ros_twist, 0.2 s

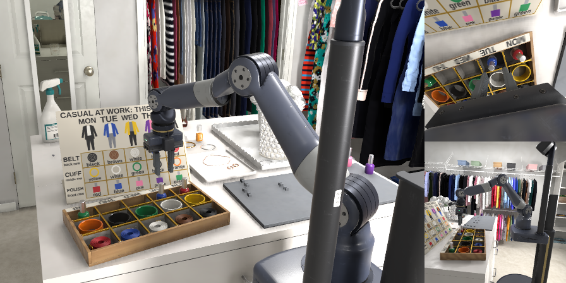R 584 261 1037, 0 -1 -100, 13 -99 1, 34. Base. Camera -624 626 1592, 86 -37 -34, -39 -92 3

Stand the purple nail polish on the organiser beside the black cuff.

twist: {linear: {x: -0.013, y: -0.192, z: 0.045}, angular: {x: -0.07, y: -0.06, z: -0.23}}
gripper: {position: 0.034}
cmd_vel: {linear: {x: 0.000, y: 0.000}, angular: {z: 0.00}}
